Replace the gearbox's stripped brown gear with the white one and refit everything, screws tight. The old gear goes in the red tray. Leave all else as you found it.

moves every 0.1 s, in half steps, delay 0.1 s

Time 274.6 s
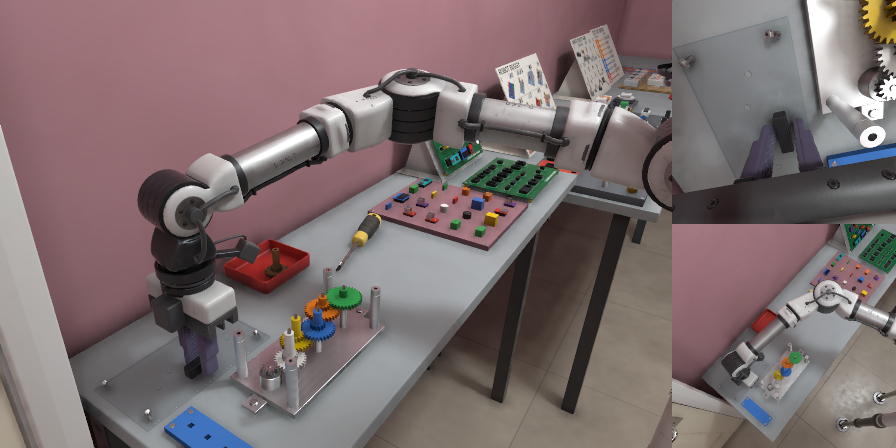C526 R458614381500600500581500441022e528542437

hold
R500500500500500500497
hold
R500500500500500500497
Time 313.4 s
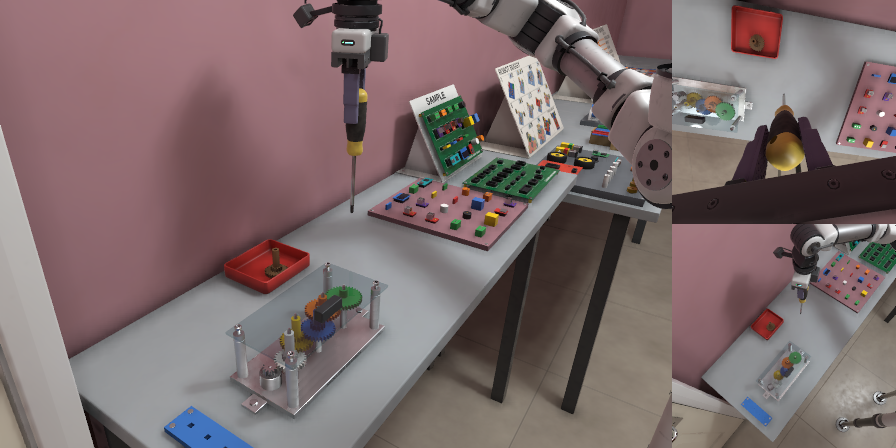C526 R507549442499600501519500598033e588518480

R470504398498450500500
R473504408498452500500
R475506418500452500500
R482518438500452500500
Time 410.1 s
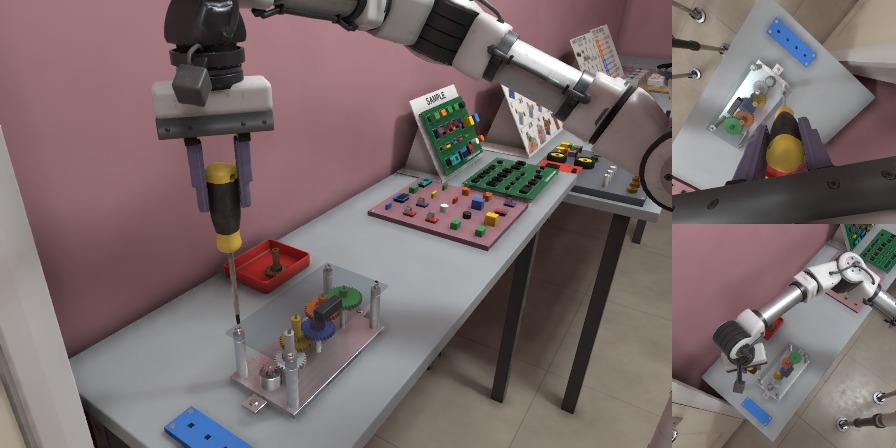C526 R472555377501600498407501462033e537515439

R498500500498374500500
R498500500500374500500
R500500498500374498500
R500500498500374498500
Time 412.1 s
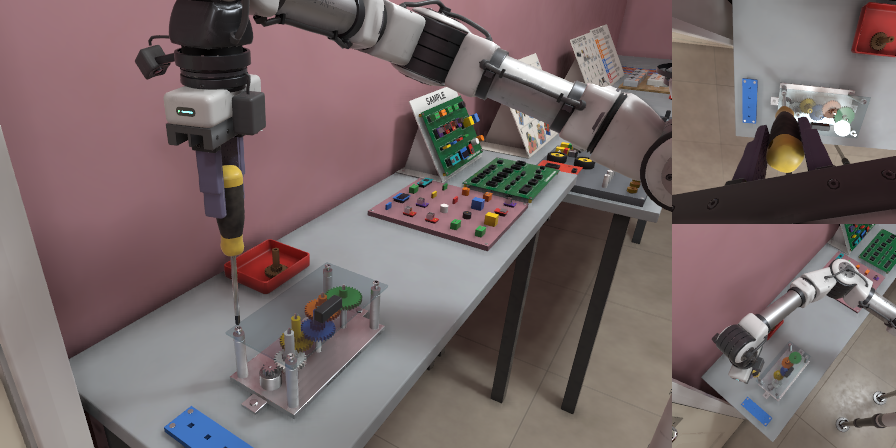C526 R472555377498600501529500596033e534522439

hold
hold
R498502500
R498506499
R498512499
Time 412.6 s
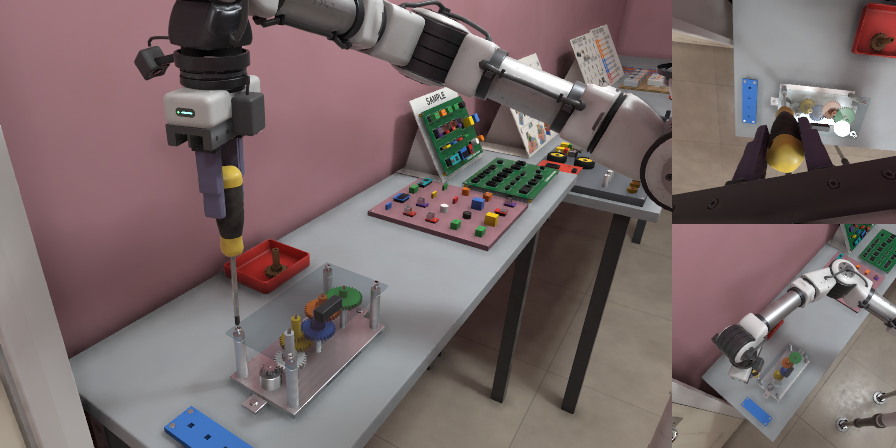C526 R472555377498600501529500596033e534522439

R500514500500506500500
R500510502500546500500
R500506500500588502500
R498506500502614501500
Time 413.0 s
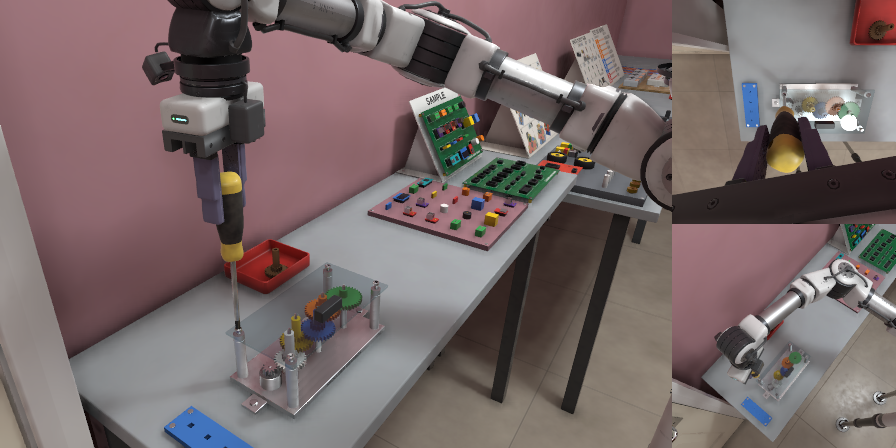C526 R472557377498600501546500589033e534523439

R498506500502620500500
R498506500500622500500
R498506500502622501500
R500506500502622501500
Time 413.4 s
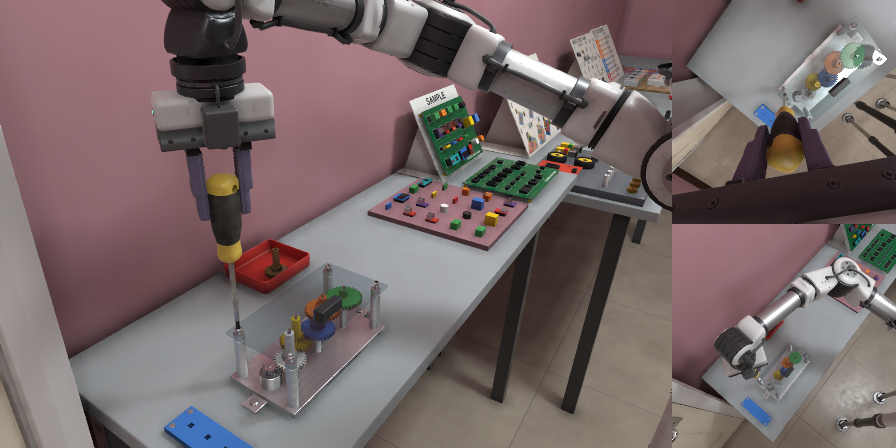C526 R472557376499600502593500537033e535519438

R498506500502622501500
R498506500500622502500e509474494
R498506500502622500500
R498506500502622501500
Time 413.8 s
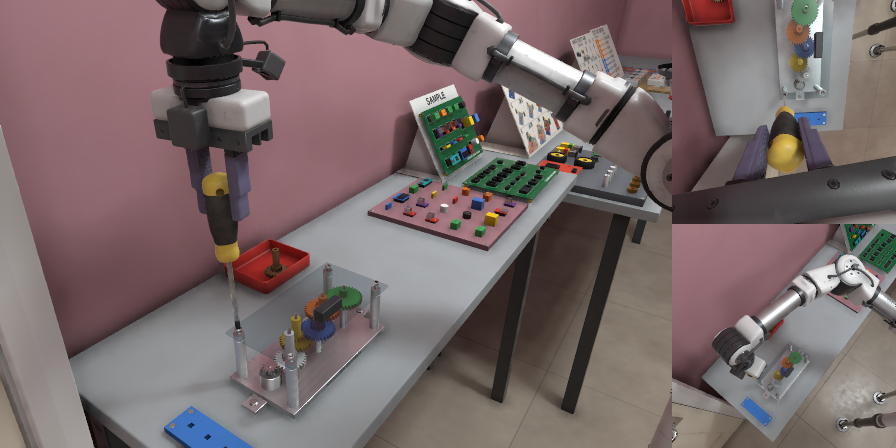C526 R472557376502600502585500447033e536515437

R498506500502614501500e500500502
R499506502500576502500
R499506502500534500500
hold
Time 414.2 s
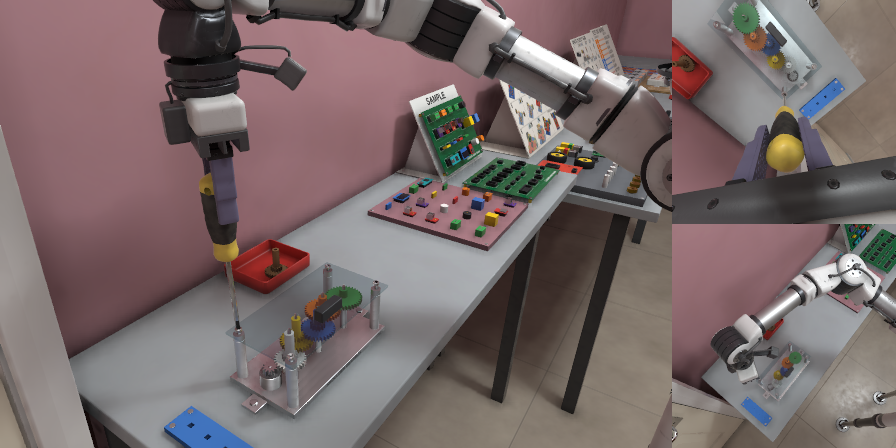C526 R472557377503600501538500407033e536513436

hold
R498506500500552502500
R500506502502600501500e505494505
R500506502502628501500e502504508
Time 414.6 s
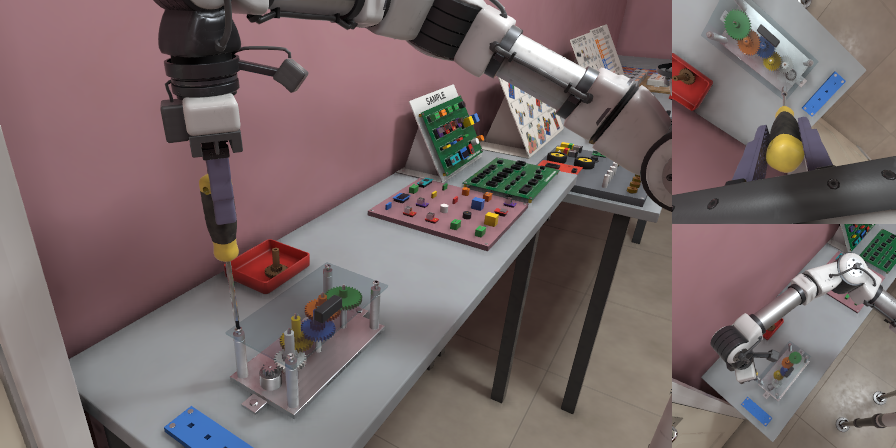C526 R471557377503600501528500404033e537512436

R500506502502624500500
R499506502500584500500
R499506502500540500500
hold
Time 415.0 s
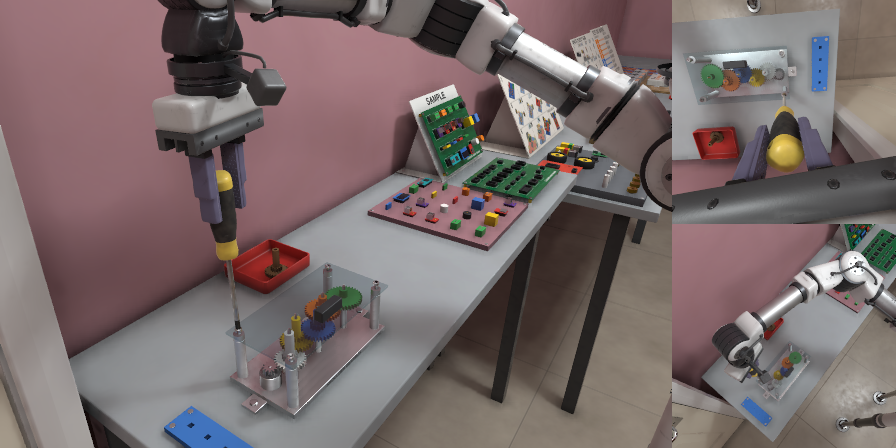C526 R472557377502600499454500411033e538512437

hold
R499498502500494500500
R499488502500478500500
R500476502500440500500
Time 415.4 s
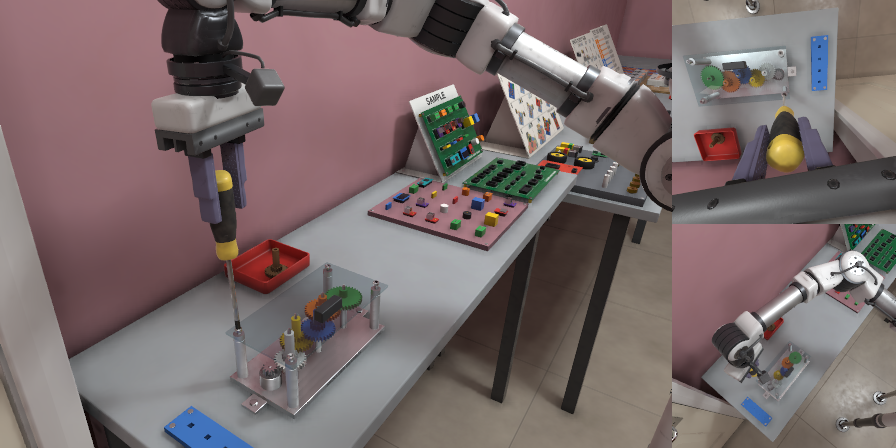C526 R472557377502600498455500411033e538511437

R507468502500402500500
R518472508500378500500
R531478515500374500500
R541488523500374500500
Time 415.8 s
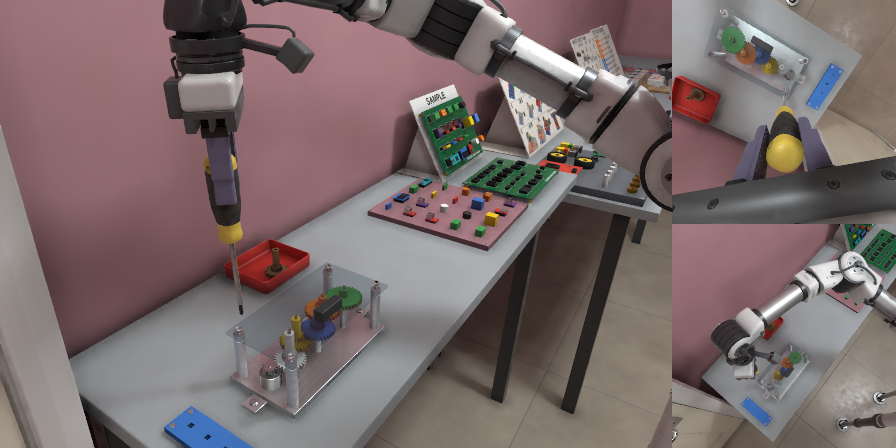C526 R473552377503600500509500400033e537512437

R550494527500374498500
R555500531500374498500
R560500532500374498500
R562498534500374498500e535516555
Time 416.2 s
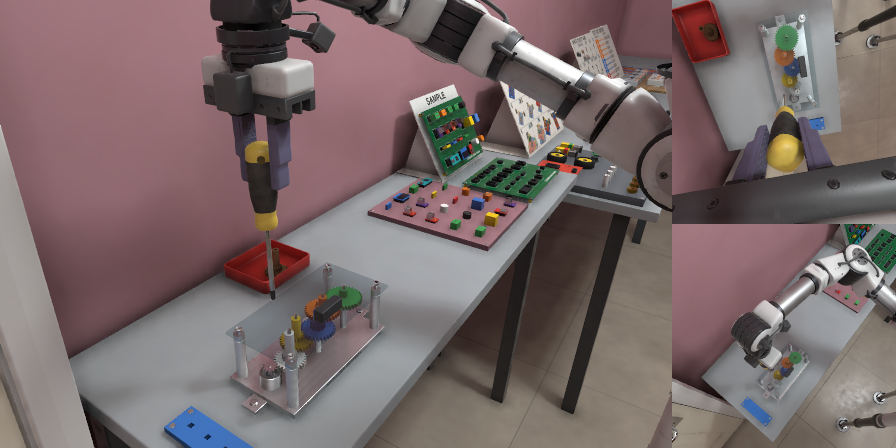C526 R484550384501600503588501452033e541515446

R564498533500374498500e538512552
R564498533500374498500e548498552
R565500535500374498500e548504552
R563498536500374498500e554496548
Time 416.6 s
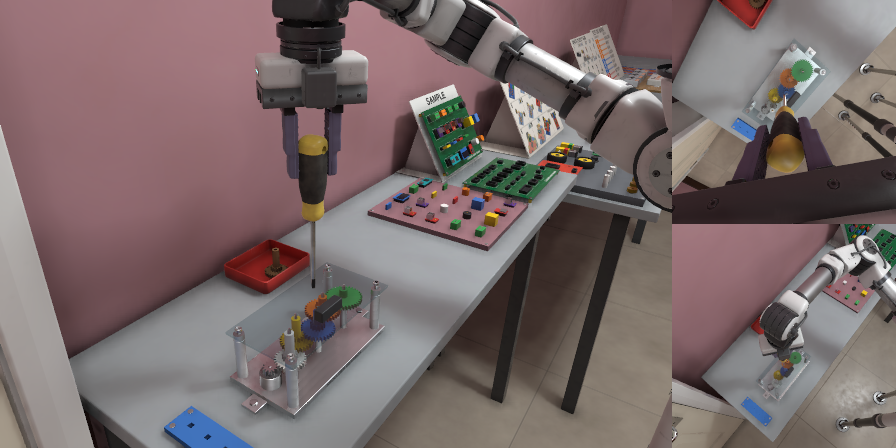C526 R496550390498600503593501537033e549518457

R562500534500374498500e551504545
R557500531500374498500e550506541
R555500529500374498500e551502537
R548504527500374498500e548502533
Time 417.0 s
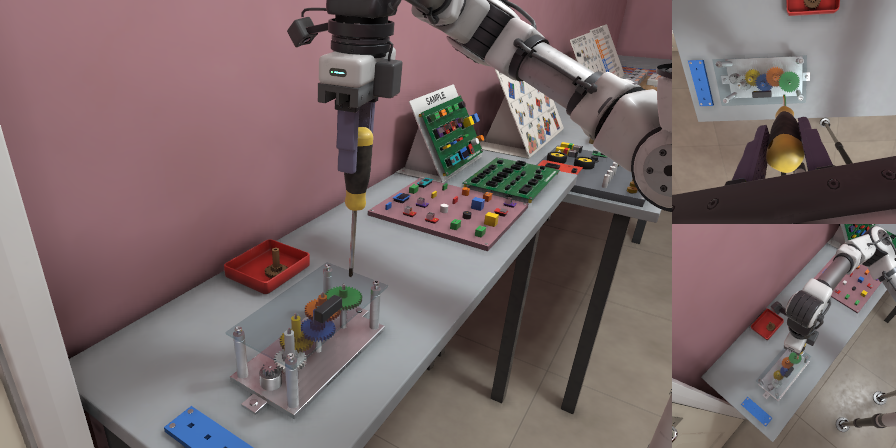C526 R508550397497600501532500595033e559519467

R541510523500374498500e536512528
R527518516500374498500e518526522
R515524509500382500500e508526515
R505518505500422500500e502518508
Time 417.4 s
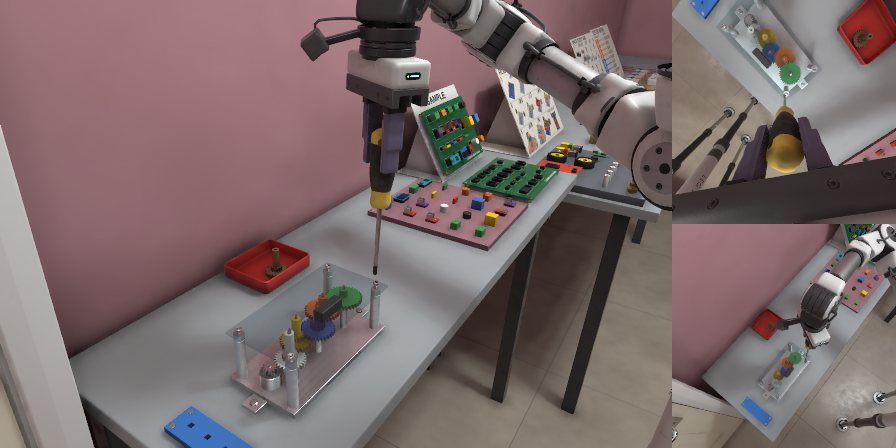C526 R516553401498600498449500586033e567521473

hold
hold
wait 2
R498504500
R499508502
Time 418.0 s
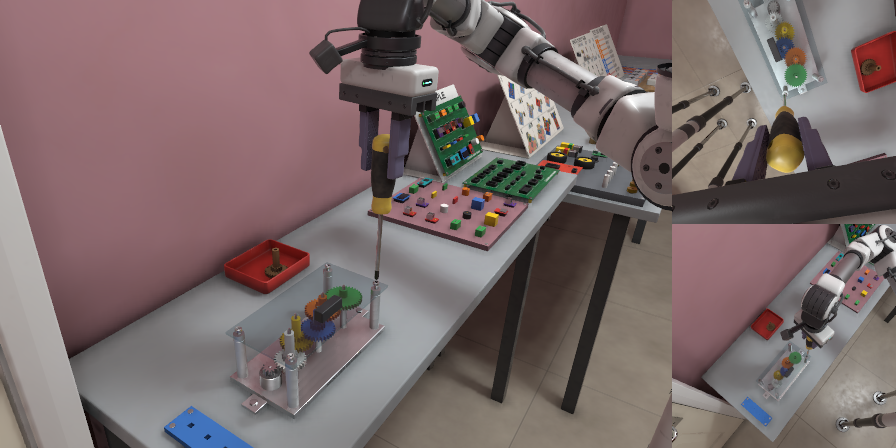C526 R516555402498600498430500571033e567524474

R499510502
R500510502500506500500
R500506500500548500500
R500504498500594502500
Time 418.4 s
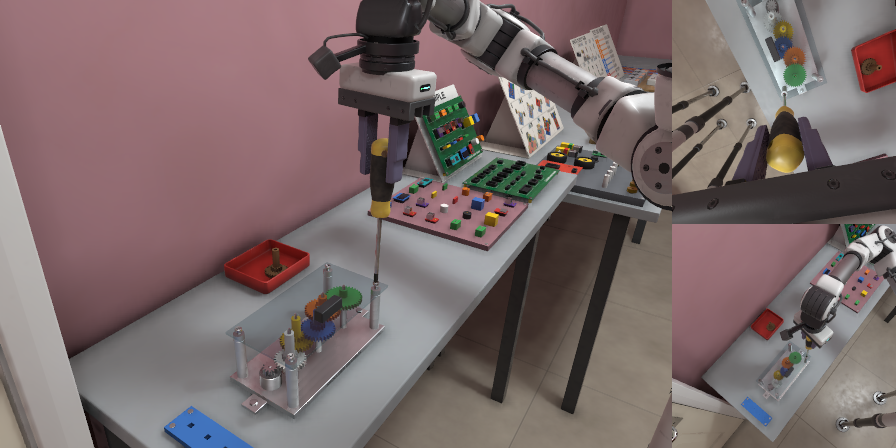C526 R516556402498600498431500572033e567524474

R500504498500622502500
R500504498500628502500
R498504499500630502500e516464492
R498504499500630502500e504482493
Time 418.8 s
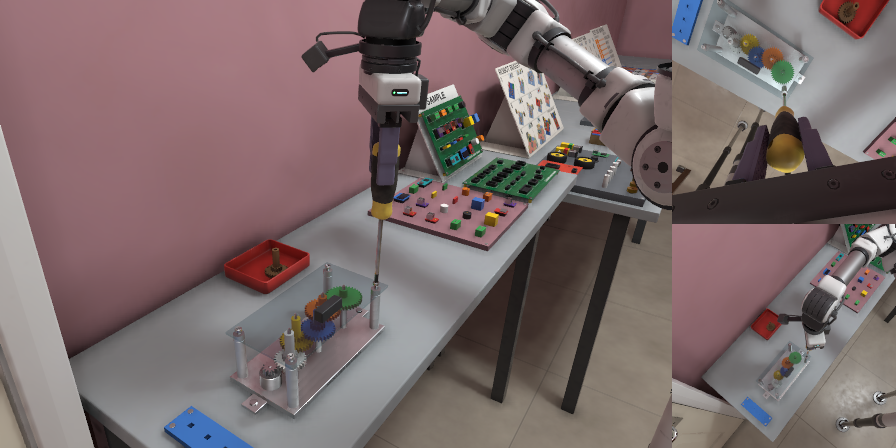C526 R516556402497600500497499600033e572514473

R498504500499630502500e499496496
R498504500499630502500e498498499
R498504500500628502500e494504500
R498502499500628502500e493502498
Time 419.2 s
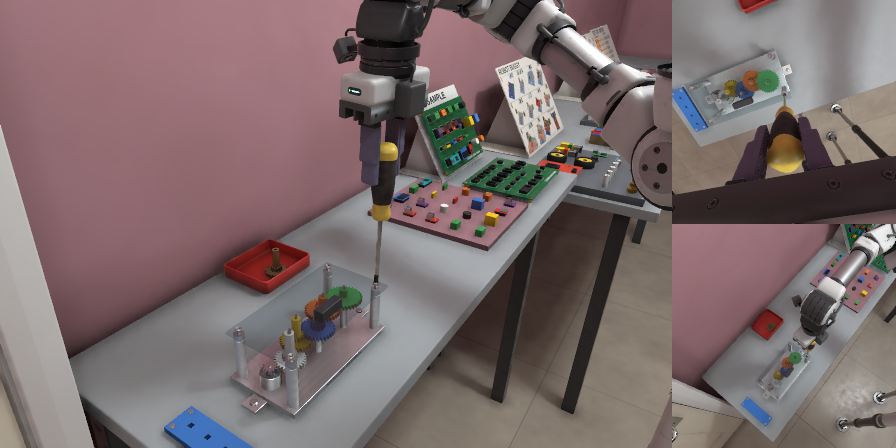C526 R516557402498600502576500565033e572512471

R498502500500628502500e497500497
R498502500500628502500e498498499
R498502500500628502500e500496498
R498502500500628502500e500500500
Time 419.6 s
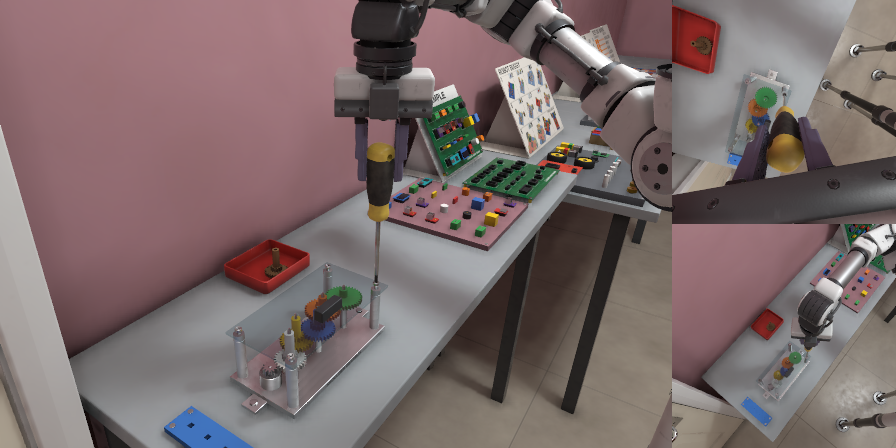C526 R515557402501600503599500483033e571512471

R500502500500628502500e499508502
R500502500500628502500e504498501
R498502500500630500500e505500503
R498502500500630500500e503506505
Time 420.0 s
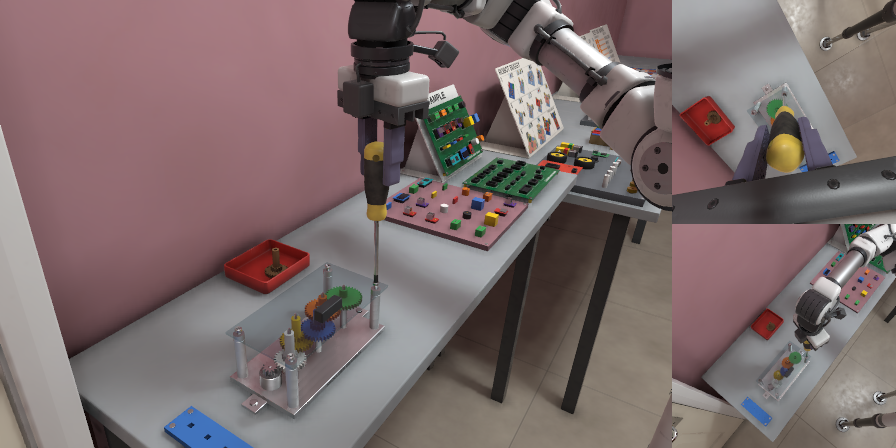C526 R515557402503600502550500413033e571512471

R500502500500628502500e505504505
R500502500500628502500e508504506
R500502500500628502500e506510509
R500502502500628500500e506508507
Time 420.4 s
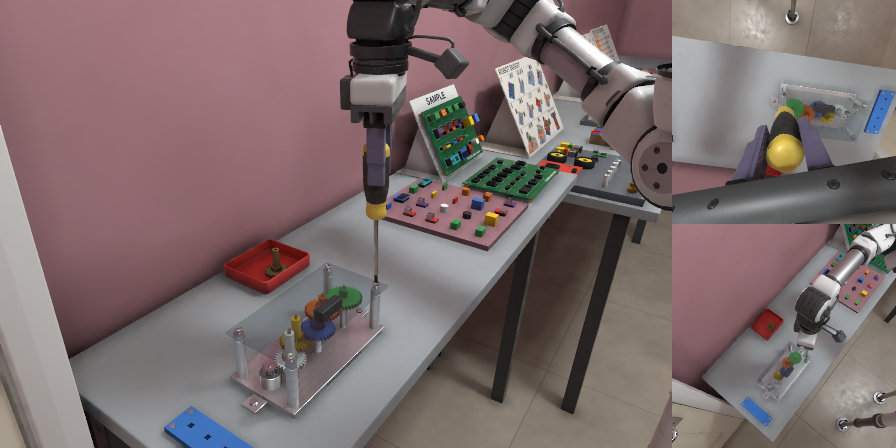C526 R515557402503600499464500407033e572512471

R500502502500628500500e510502506
R502502500500628502500e508504506
R502502500500628502500e513490501
R502502500500620500500
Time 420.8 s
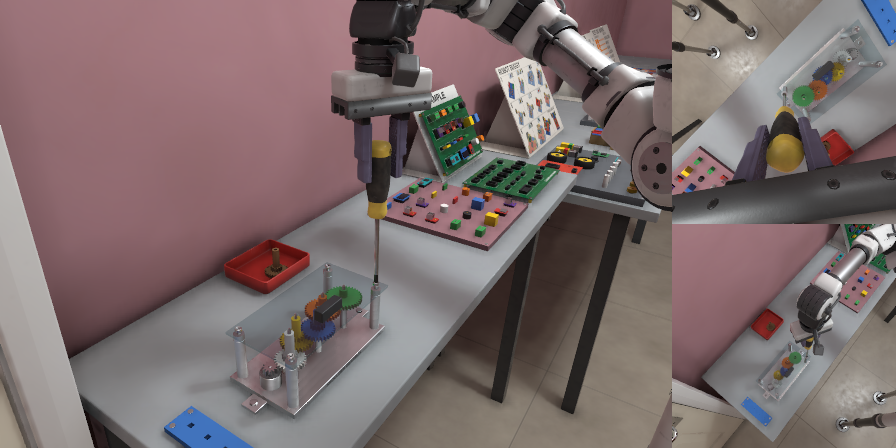C526 R516557402501600497405500469033e573513472

R500502500500580500500
R500502500500534500500
hold
hold
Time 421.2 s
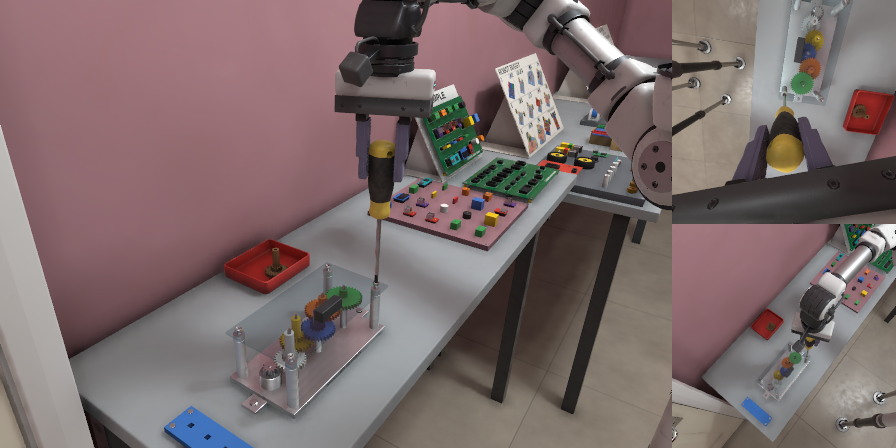C526 R516557402499600497403500525033e577507471

hold
R500496498500494500500
R500488498500480500500
R500488498500442500500e479530507
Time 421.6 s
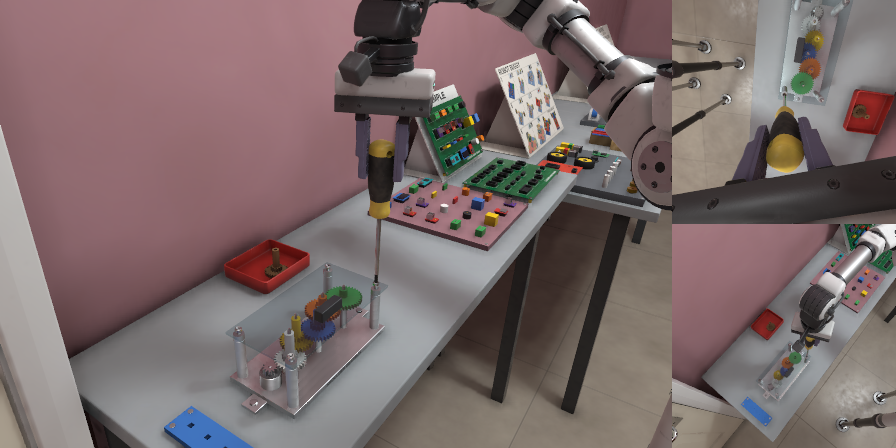C526 R516556402499600497403500523033e577507471

R500492500500402500500e466554513
R498498500500380500500e459564510
R498500500500374500500
R500500500500374500500e473534501
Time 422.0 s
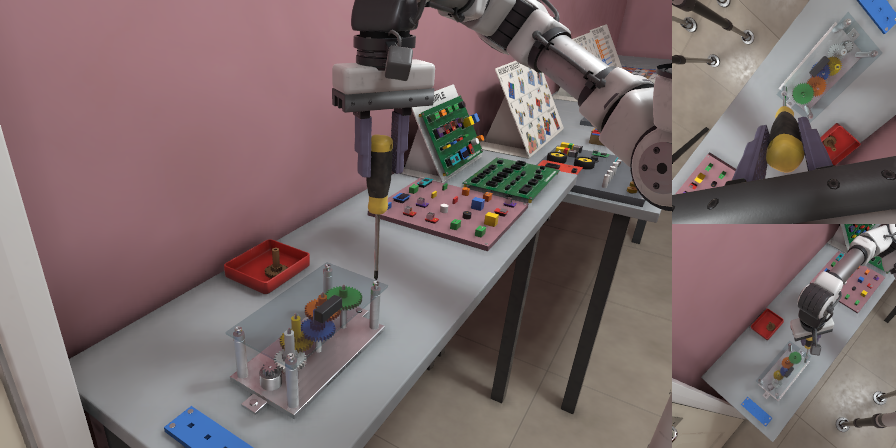C526 R515555402501600497409500459033e571516473

R500500500500374500500e485512498
R498500500500374500500e493498496
R500500498500374500500e499490494
R500498498500374500500e495498495
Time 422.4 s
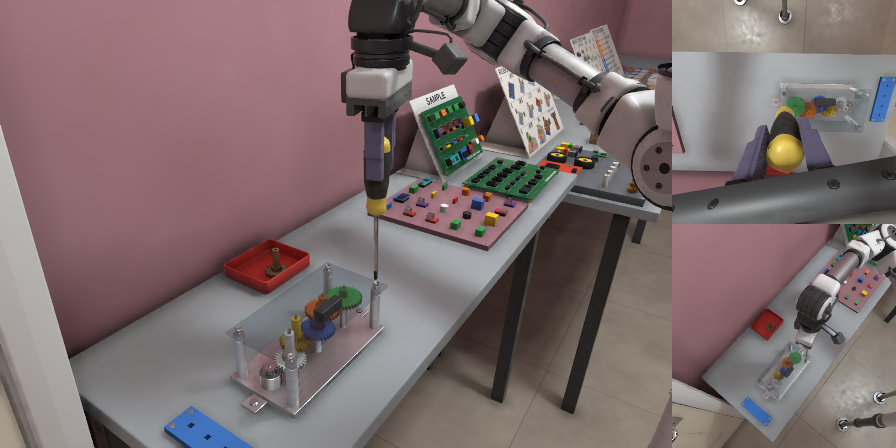C526 R515555402503600499473500404033e567520473

R500498500500374500500e495500497
R500500500498374499500e500494498
R500500500500376498500e498498499
R500500500500374500500e500496498
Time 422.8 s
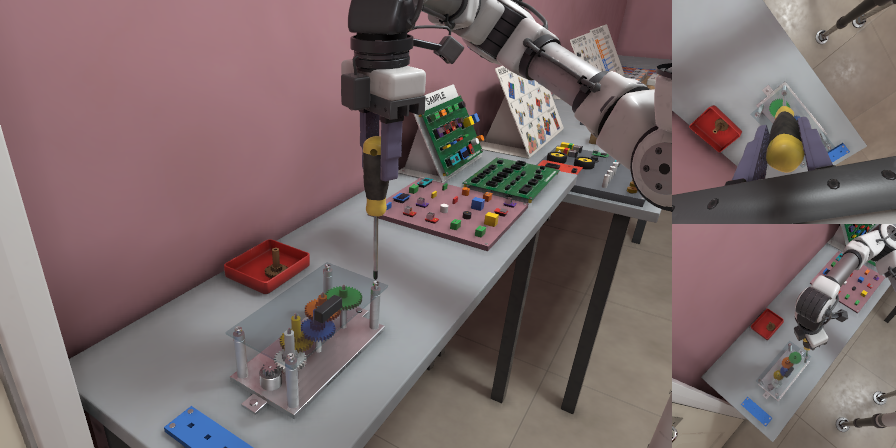C526 R515555402503600501556500417033e567519472

R500500498500374500500e498504500
R500498500500374500500e502500501
R502500500500374498500e504498501
R500500500500374498500e503502503
